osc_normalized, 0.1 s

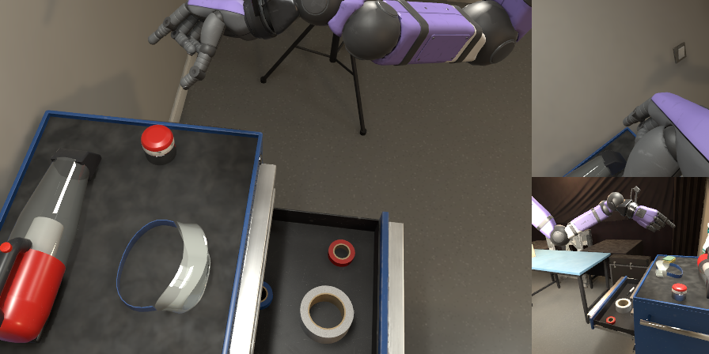R 638 255 1283, 62 57 -54, 65 -76 -6, 59, tips 15 -6 122, 16 100 120, 7 37 87, -8 32 78, -19 33 71. Camera 434 792 1848, 6 -53 -85, -99 -12 0

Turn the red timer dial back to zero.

[0.000, -0.117, -0.023, -0.024, -0.014, -0.096, -0.27, 0.000, 0.000, 0.000, 0.000, 0.000, 0.000, 0.000, 0.000, 0.000, 0.000, 0.000, 0.000, 0.000, 0.000, 0.000]
